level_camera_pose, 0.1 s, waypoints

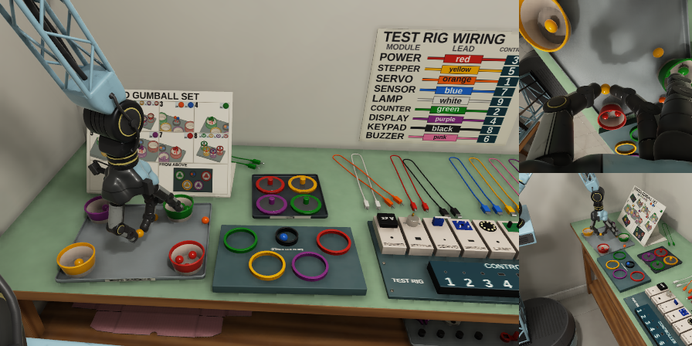R -270 594 679, 0 100 0, 48 -1 88, 14, tips 0 -19 175, 30 110 169, 0 17 177, -30 107 171. Camera 679, 1 54 84, 100 -1 0
R432649420500600500548499588014t500500500i500500500m500500500r500500500

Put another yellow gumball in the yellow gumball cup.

R421649416500600500532500595000t500507498i500495503m500490496r500497502
